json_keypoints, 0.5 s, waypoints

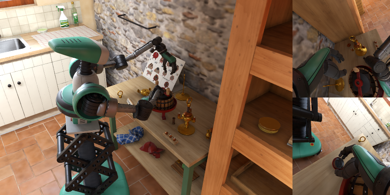R 429 118 804, 1 -1 -100, -70 71 -2, 46, tips 15 15 125, 24 77 125, 6 76 125, -10 41 58, -22 40 52. L 598 106 1103, 0 1 -100, -68 74 1, 29, tips 15 -25 125, 24 -69 125, 7 -69 125, -10 -40 66, -22 -39 60. Base. Camera -2 -1305 1889, 25 80 -55, 95 -30 -1
{"right": {"points": [427.2, 118.5, 924.0, 452.0, 93.9, 804.5, 405.6, 141.1, 803.5], "thumb": [14.7, 15.2, 124.6], "index": [24.3, 76.6, 125.4], "middle": [6.1, 76.2, 125.3], "ring": [-10.0, 41.0, 58.0], "little": [-21.8, 40.3, 52.3]}, "left": {"points": [598.5, 105.5, 1222.9, 581.8, 124.5, 1103.0, 615.1, 88.3, 1102.7], "thumb": [14.6, -24.5, 124.7], "index": [23.8, -68.6, 125.2], "middle": [6.7, -69.0, 125.4], "ring": [-9.5, -40.1, 66.0], "little": [-21.7, -39.2, 60.0]}, "base": [0.0, 0.0, 0.000]}

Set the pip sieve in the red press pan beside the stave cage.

{"right": {"points": [426.1, 117.2, 951.6, 451.4, 92.2, 832.2, 404.1, 140.3, 831.1], "thumb": [14.8, 15.1, 124.6], "index": [24.2, 77.6, 125.4], "middle": [6.1, 77.9, 125.5], "ring": [-9.9, 40.3, 65.2], "little": [-21.3, 39.2, 57.6]}, "left": {"points": [598.4, 105.5, 1223.0, 581.7, 124.6, 1103.1, 614.9, 88.4, 1102.8], "thumb": [14.8, -24.5, 124.8], "index": [23.8, -67.8, 125.2], "middle": [6.6, -69.2, 125.5], "ring": [-9.5, -40.1, 66.2], "little": [-21.5, -39.2, 60.0]}, "base": [-0.1, 0.0, 0.000]}
